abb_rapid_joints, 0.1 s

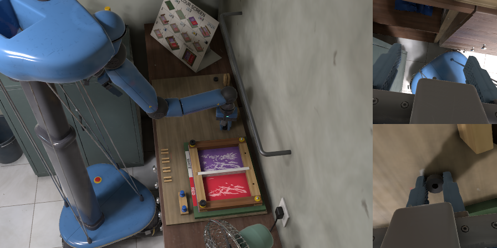R joints 37 18 77 0 -95 -72, 452 -499 28, 0 0 -100, 56 -83 0, 25. L joints -48 -32 137 -2 -70 2, 273 13 126, 40 -40 -82, -71 -70 -1, 94. Torso joints 827. Base. Camera -625 -1112 1547, 50 39 -77, 62 -79 0
T_ROB_R: MoveAbsJ [37.3,18.1,77.5,0.1,-95.5,-71.6], vmax, fine, tool0;
T_ROB_R: g_MoveTo 24.9;
T_ROB_L: MoveAbsJ [-47.6,-32.4,137.3,-1.7,-70.3,2.3], vmax, fine, tool0;
T_ROB_L: g_MoveTo 94.0;
Set_torso [826.9];
Set_base [0.0,0.0,0.0];

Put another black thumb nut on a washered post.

T_ROB_R: MoveAbsJ [38.1,18.7,78.4,0.1,-96.9,-72.4], vmax, fine, tool0;
T_ROB_R: g_MoveTo 17.1;
T_ROB_L: MoveAbsJ [-47.7,-32.4,137.3,-1.8,-70.3,2.4], vmax, fine, tool0;
Set_base [-0.1,-0.1,0.0];
